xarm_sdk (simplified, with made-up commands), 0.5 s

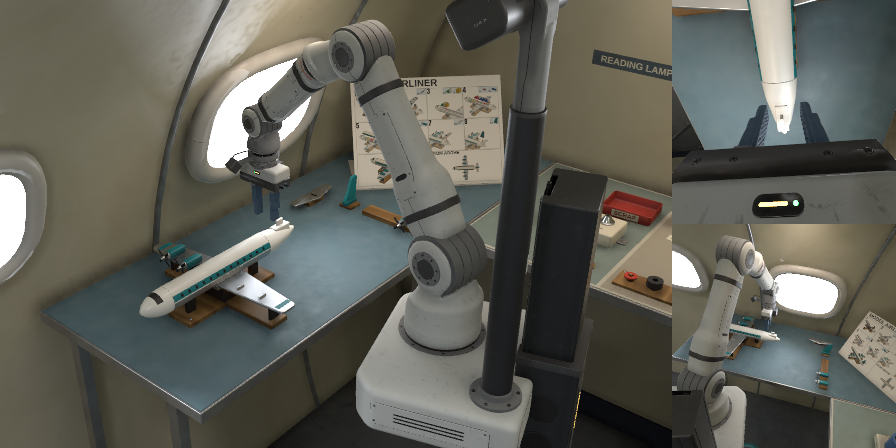R 535 -222 148, 0 1 -100, 95 -30 -1, 39. Base. Camera -248 1312 1080, 32 -81 -49, -93 -37 0
arm.set_servo_cartesian([535.3, -221.7, 147.9, -179.7, -0.3, 72.3])
arm.set_gripper_position(300)
base.move(0.0, 0.0, 0.0)

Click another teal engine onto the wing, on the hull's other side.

arm.set_servo_cartesian([437.9, -338.9, 135.6, -179.5, 0.0, 72.3])
base.move(-0.1, 0.0, 0.0)
